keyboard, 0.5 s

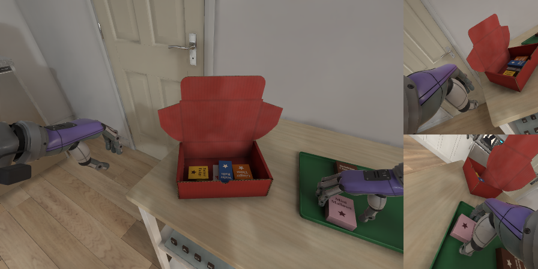R 351 411 244, 0 100 0, -86 0 52, 73, tips 15 3 125, 21 90 125, 4 91 126, -12 91 122. L -211 284 296, 19 95 25, -39 31 -87, 26, tips 15 -26 125, 21 -67 125, 4 -67 125, -12 -68 121. Base. Camera 1197, 0 60 80, 100 0 0

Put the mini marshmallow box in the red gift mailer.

R> f2 x8 thumb 0 3 0 index 0 -5 0 middle 0 -5 0 ring 0 -5 0
